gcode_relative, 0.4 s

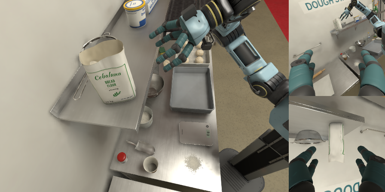R 468 -425 791, 80 -38 -47, 43 91 0, 100, tips 18 -58 131, 19 58 131, -19 58 131, -19 -58 131. L 356 356 673, 37 -92 -12, -88 -30 -36, 112, tips 19 66 131, 19 -66 131, -19 -66 131, -19 66 131. Camera 668 -130 1050, -23 -57 -79, -83 54 -14

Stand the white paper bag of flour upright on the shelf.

T1 G91 G1 X-5.3 Y3.5 Z0.1 A0.0 B0.0 C0.0 S100.3
T2 G91 G1 X0.3 Y0.2 Z-0.2
